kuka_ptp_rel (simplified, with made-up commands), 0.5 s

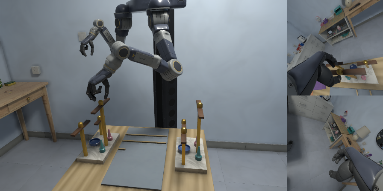R joints 86 31 -45 135 48 -113 -1, 331 -330 393, 0 0 -100, 100 0 0, 30, tips 15 24 125, 24 70 126, 7 69 125, -10 40 66, -21 39 59. L joints 67 39 -59 95 47 -78 -19, 507 316 282, 0 0 -100, -94 35 0, 34, tips 15 -22 124, 24 -71 126, 6 -72 126, -10 -40 66, -22 -40 59. Torso joints 740. Base. Camera 803 1185 605, -49 -80 -34, -84 54 -5

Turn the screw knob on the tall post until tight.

L: PTP_REL {A1 0.15, A2 0.78, A3 -0.35, A4 0.35, A5 0.54, A6 -0.23, A7 0.72}
L: GRIP(43.6)
L: SET_thumb({thumb_x 0.2, thumb_y 12.8, thumb_z 2.0})
L: SET_index({index_x -2.0, index_y -15.1, index_z 2.7})
L: SET_middle({middle_x -0.8, middle_y 16.2, middle_z -11.8})
